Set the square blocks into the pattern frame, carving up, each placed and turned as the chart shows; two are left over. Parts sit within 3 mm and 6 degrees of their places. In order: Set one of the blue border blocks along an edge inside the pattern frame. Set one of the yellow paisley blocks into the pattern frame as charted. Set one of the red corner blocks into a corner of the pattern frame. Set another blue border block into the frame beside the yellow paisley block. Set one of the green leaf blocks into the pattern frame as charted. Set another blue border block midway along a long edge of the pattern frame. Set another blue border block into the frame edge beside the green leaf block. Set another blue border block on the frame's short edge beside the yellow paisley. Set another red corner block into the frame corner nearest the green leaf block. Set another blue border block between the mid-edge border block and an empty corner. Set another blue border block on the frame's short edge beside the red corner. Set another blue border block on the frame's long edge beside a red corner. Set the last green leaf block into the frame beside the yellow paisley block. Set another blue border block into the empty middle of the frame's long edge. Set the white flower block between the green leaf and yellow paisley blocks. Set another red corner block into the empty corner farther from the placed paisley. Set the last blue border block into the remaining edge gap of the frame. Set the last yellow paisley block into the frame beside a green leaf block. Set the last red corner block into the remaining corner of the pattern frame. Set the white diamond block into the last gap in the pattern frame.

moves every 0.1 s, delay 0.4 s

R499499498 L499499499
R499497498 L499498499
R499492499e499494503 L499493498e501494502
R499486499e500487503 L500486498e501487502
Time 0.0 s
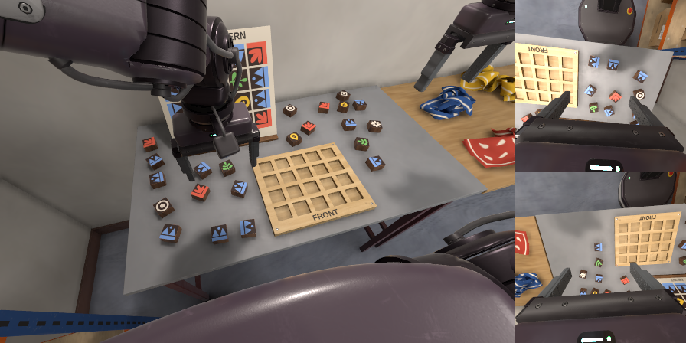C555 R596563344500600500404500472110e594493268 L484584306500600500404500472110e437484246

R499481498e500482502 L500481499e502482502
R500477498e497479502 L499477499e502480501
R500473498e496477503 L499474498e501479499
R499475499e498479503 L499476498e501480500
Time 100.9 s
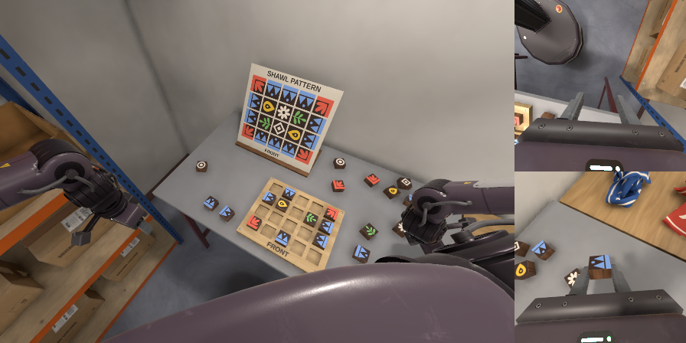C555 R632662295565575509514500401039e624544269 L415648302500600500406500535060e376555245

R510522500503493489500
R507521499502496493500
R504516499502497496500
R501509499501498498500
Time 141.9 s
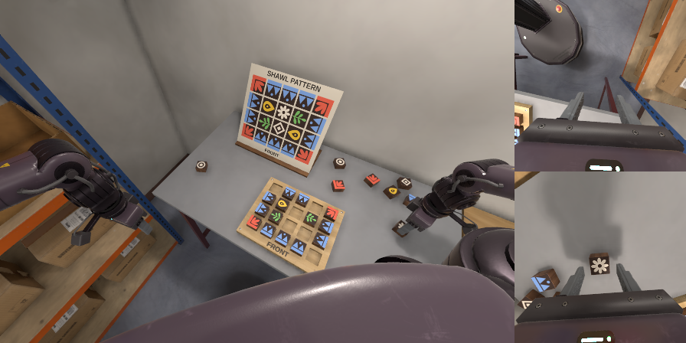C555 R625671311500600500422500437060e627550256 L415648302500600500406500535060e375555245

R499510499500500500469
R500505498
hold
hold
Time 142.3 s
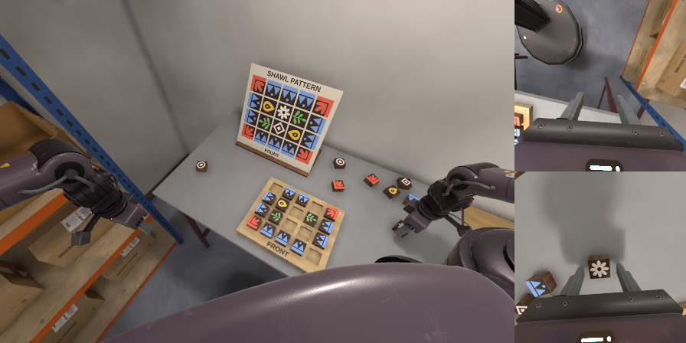C555 R624675311500600500422500437060e627551259 L415648302500600500406500535060e375555245

R500498499
R500490499
R498480499
R492475499500499500500
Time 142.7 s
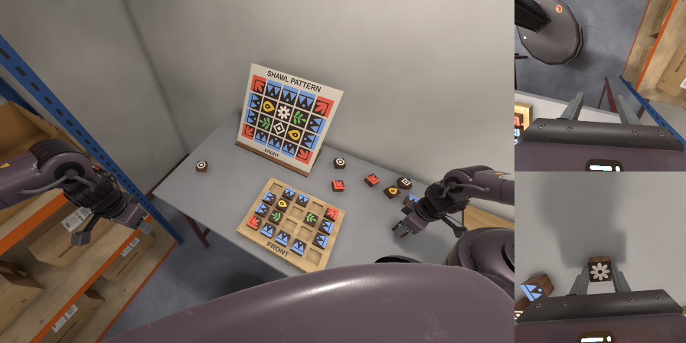C555 R625677311500600500422500437039e627552261 L415648302500600500406500535060e376555245

R484475501500498500500
R471480504500497500500
R458487506500495500500
R447494508500494500500
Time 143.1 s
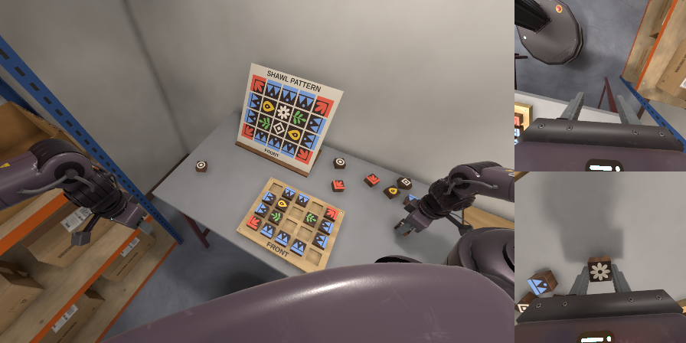C555 R624672311500600500422500437039e627550258 L415648302500600500406500535060e375555245

R440498509500493500500
R437499509500493500500
R437499508500493500500
R438499508500493501500
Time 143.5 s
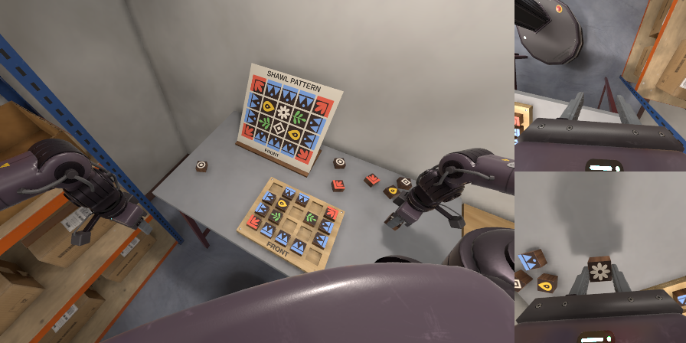C555 R606665314500600500427500432039e627550258 L415648302500600500406500535060e375555245

R438499508500493501500e481513545
R438499509500493500500e475511549
R439499510501493500500
R442501507500493500500
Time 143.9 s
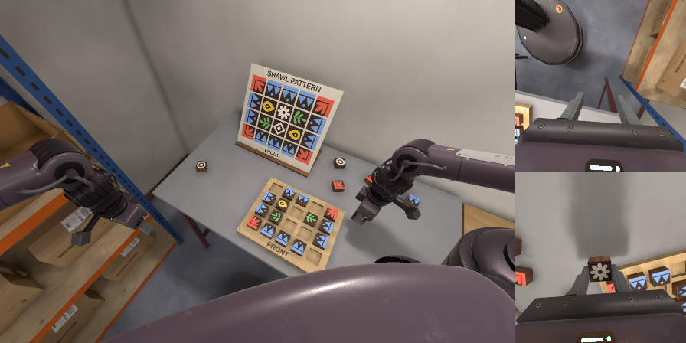C555 R582665318500600500434500425039e624554269 L415648302500600500406500535060e376555245

R447502507500494500500
R457504505500495500500
R467505504500496501500
R479505502e480503516
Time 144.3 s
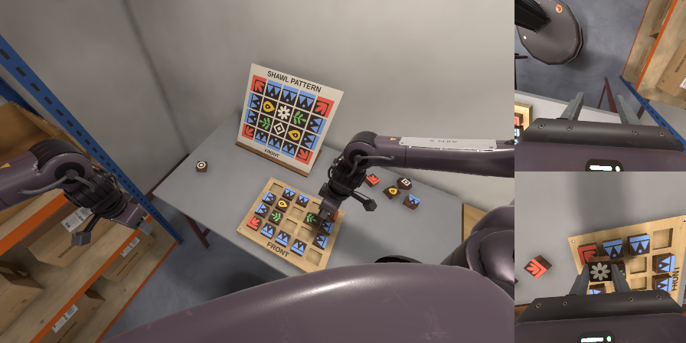C555 R552665323500600500444500417039e611561294 L416648302500600500406500535060e376555245

R488504501501499500500e486501511
R495501501501499500500
R499500499
hold
